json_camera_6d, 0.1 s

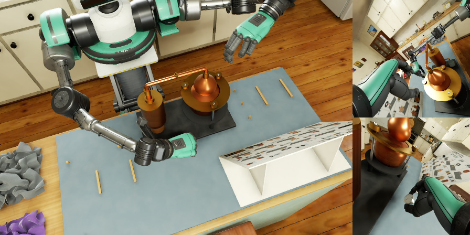R 38 104 919, 19 33 92, 91 -42 -4, 16, tips 15 24 124, 15 65 125, 7 45 63, -10 42 56, -22 41 52. L 179 -188 794, -19 69 70, 74 -37 56, 44, tips 15 -17 125, 24 -77 126, 7 -76 126, -10 -40 66, -22 -39 60. Base. Camera 929, -7 -51 -85
{"right": {"position": [0.038, 0.104, 0.919], "rotation": [-0.379, -0.842, 0.383, 0.905, -0.424, -0.035], "gripper": 0.016, "thumb": [0.015, 0.024, 0.124], "index": [0.015, 0.065, 0.125], "middle": [0.007, 0.045, 0.063], "ring": [-0.010, 0.042, 0.056], "little": [-0.022, 0.041, 0.052]}, "left": {"position": [0.179, -0.188, 0.794], "rotation": [-0.645, -0.627, 0.437, 0.739, -0.368, 0.564], "gripper": 0.044, "thumb": [0.015, -0.017, 0.125], "index": [0.024, -0.077, 0.126], "middle": [0.007, -0.076, 0.126], "ring": [-0.010, -0.040, 0.066], "little": [-0.022, -0.039, 0.060]}, "base": [0.000, 0.000, 0.000]}

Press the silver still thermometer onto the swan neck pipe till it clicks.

{"right": {"position": [0.035, 0.098, 0.903], "rotation": [-0.379, -0.843, 0.382, 0.905, -0.423, -0.035], "gripper": 0.001, "thumb": [0.016, 0.037, 0.121], "index": [0.017, 0.053, 0.122], "middle": [0.007, 0.044, 0.063], "ring": [-0.010, 0.043, 0.056], "little": [-0.021, 0.042, 0.051]}, "left": {"position": [0.179, -0.188, 0.794], "rotation": [-0.645, -0.626, 0.437, 0.739, -0.368, 0.564], "gripper": 0.044, "thumb": [0.015, -0.018, 0.125], "index": [0.024, -0.077, 0.126], "middle": [0.007, -0.076, 0.126], "ring": [-0.010, -0.040, 0.066], "little": [-0.021, -0.039, 0.060]}, "base": [0.000, 0.000, 0.000]}
